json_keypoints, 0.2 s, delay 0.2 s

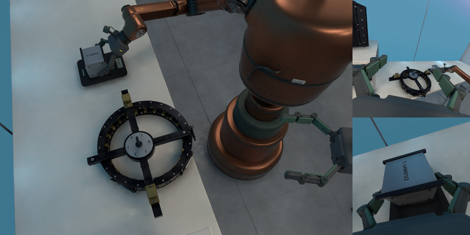R 359 -785 56, 59 -56 -58, -69 -72 0, 137. L 586 45 440, 33 -94 -7, -94 -33 -5, 138. Camera 933 -60 1035, -43 -23 -87, -46 89 0
{"right": {"points": [288.3, -717.3, 125.7, 413.2, -728.3, 56.3, 305.0, -841.6, 56.4]}, "left": {"points": [546.0, 157.9, 448.6, 511.2, 19.0, 436.1, 660.2, 70.8, 444.2]}}

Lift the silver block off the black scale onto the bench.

{"right": {"points": [290.0, -718.4, 124.0, 397.8, -747.5, 54.6, 323.8, -824.8, 54.7]}, "left": {"points": [546.0, 158.0, 448.5, 511.1, 19.2, 436.1, 660.2, 70.9, 444.2]}}
